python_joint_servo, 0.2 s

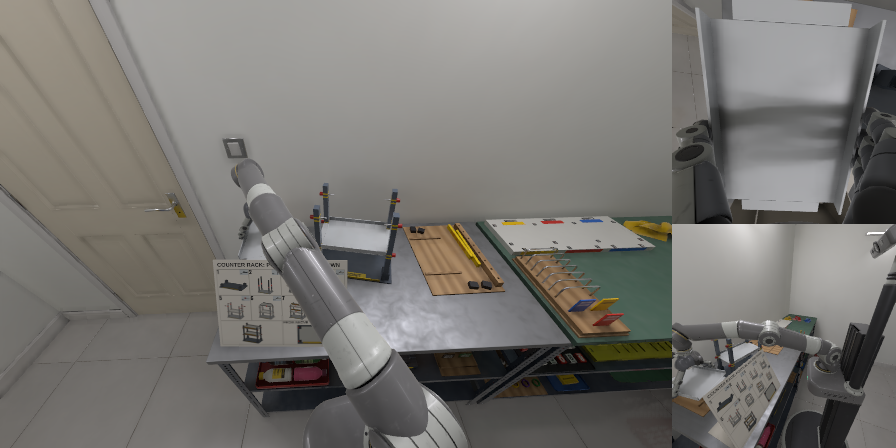R joints -28 63 -23 35 -13 98 80, 780 258 171, 5 -4 -100, -9 -100 4, 152, tips 0 -104 169, 30 103 169, 0 104 169, -30 105 168. Torso joints 785. Base. Camera 24 138 805, 75 -17 -64, -22 -97 0
arm.servo_j([-0.483, 1.106, -0.396, 0.610, -0.226, 1.718, 1.395])
arm.gripper.move(0.152)
arm.move_thumb(0.000, -0.104, 0.169)
arm.move_index(0.030, 0.103, 0.169)
arm.move_middle(0.000, 0.104, 0.169)
arm.move_ring(-0.030, 0.105, 0.168)
torso.move(0.785)
base.move(0.000, 0.000, 0.000)

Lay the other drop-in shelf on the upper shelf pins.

arm.servo_j([-0.531, 1.064, -0.445, 0.575, -0.336, 1.884, 1.330])
arm.move_thumb(0.000, -0.083, 0.178)
arm.move_index(0.030, 0.094, 0.174)
arm.move_middle(0.000, 0.091, 0.175)
arm.move_ring(-0.030, 0.095, 0.173)
base.move(0.000, 0.000, -0.001)
